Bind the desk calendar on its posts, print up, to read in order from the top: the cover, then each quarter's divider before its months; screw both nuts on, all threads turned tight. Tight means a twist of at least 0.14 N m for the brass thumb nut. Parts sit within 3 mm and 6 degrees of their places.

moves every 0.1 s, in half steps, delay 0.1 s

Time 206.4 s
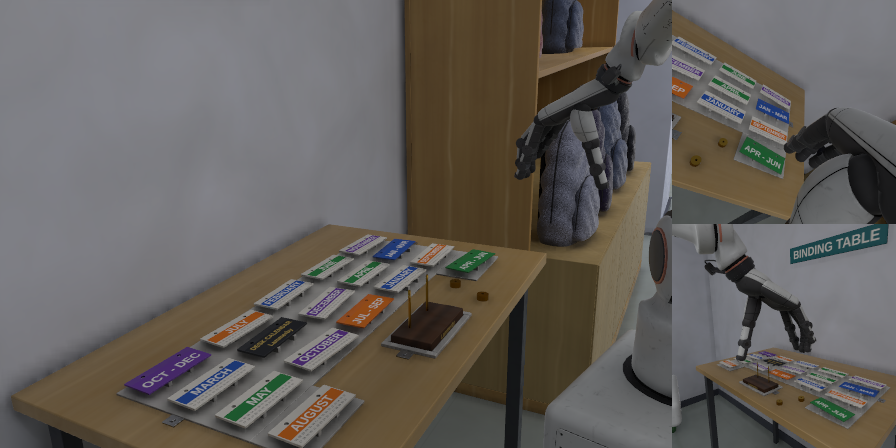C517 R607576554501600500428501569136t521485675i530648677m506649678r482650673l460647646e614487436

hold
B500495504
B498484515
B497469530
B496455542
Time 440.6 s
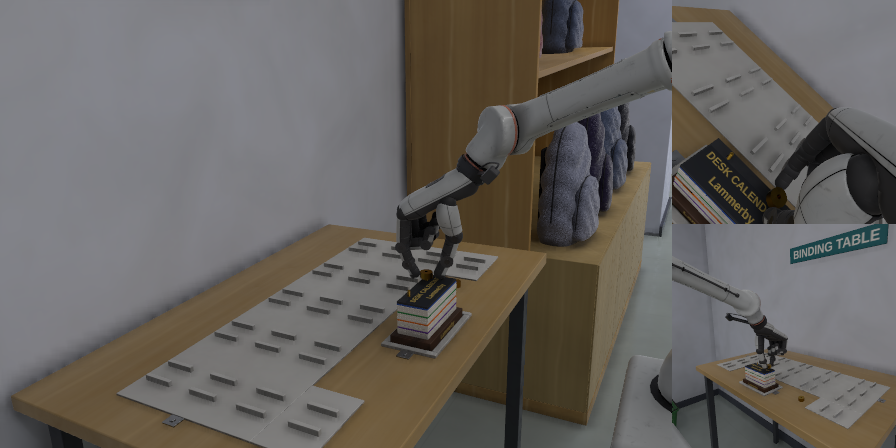C517 R536611525500600500405500530012t520542676i524589678m509563600r486558589l470557580e646513459

Rt488509500i511492500
Rt495509500i504492500
Rt503509499i497491498
Rt508509499i495491498
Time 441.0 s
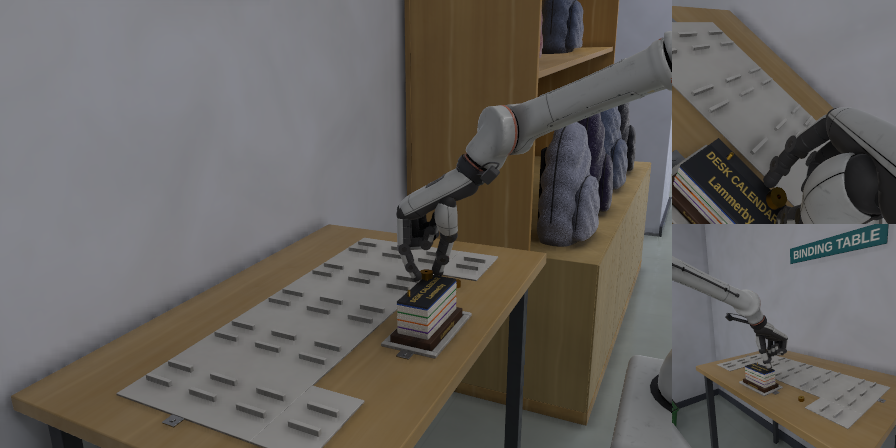C517 R536611525500600500405500530000t504551676i539582679m509563600r486558589l470557580e646513459

Rt508505500i496494498
Rt508504500
Rt508503499i496495498
Rt510503499i495496498
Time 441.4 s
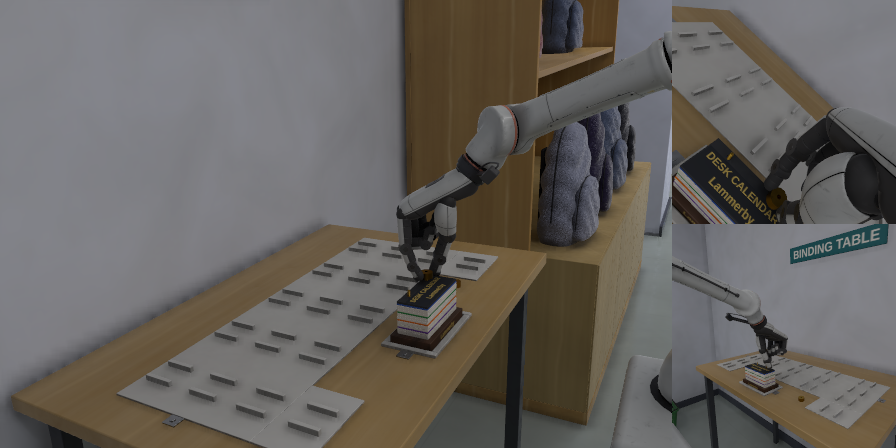C517 R536611525500600500405500530000t507554676i536579679m509563600r486558589l470557580e646513459

Rt510503498i493496497
Rt512504498i493495497
Rt512505498i493494497
Rt512507498i495493497
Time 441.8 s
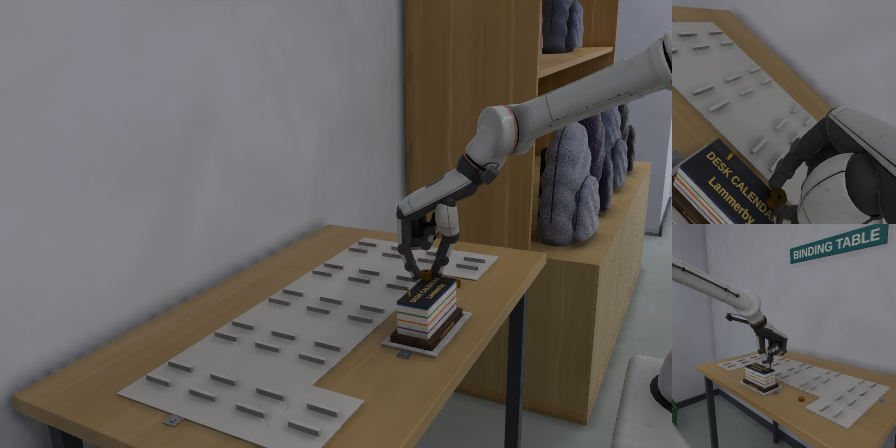C517 R536611525500600500405500530003t511549676i530584679m509563600r486558589l470557580e646513459

Rt510508498i496492498
Rt504499500i497500500
Rt502496500i498503500
Rt501495500i500504500
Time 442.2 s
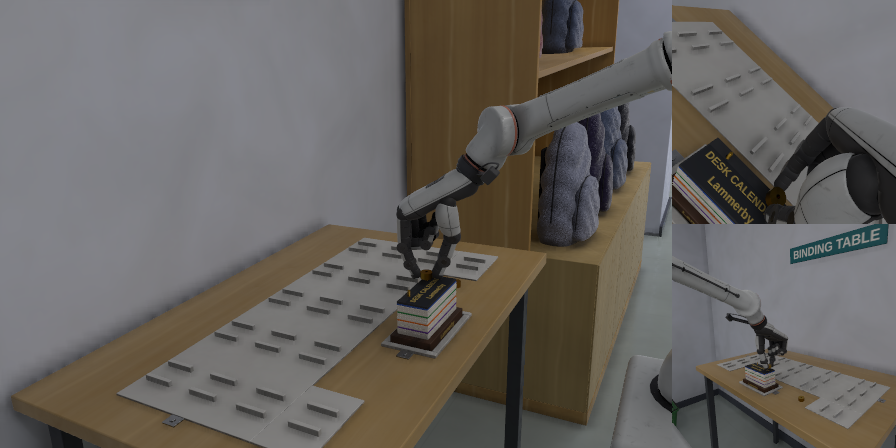C517 R536611525500600500405500530007t520546677i522587679m509563600r486558589l470557580e646513459

Rt497497500i504502500
Rt490501500i510499500
Rt485506500i514495500
Rt485509500i513492500
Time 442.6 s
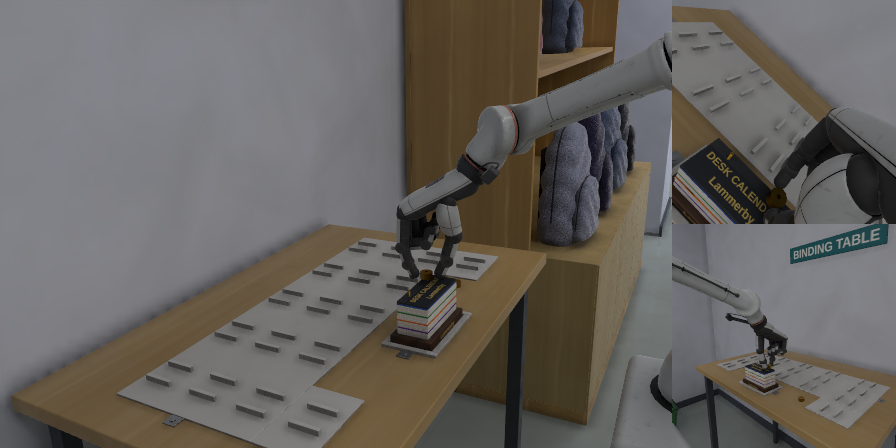C517 R536611525500600500405500530012t517542677i527589679m509563600r486558589l470557580e646513459

Rt492509499i507492499
Rt500509499i500492498
Rt507509499i496491498
Rt508508499i495491498
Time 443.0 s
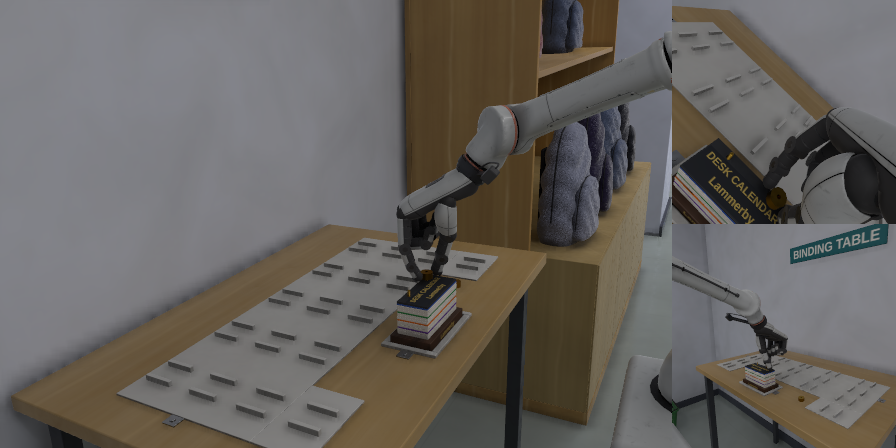C517 R536611525500600500405500530000t504553676i539580678m509563600r486558589l470557580e646513459

Rt508504500i496494499
Rt508503500i496495498
Rt509503499i495496497
Rt510503498i494496497
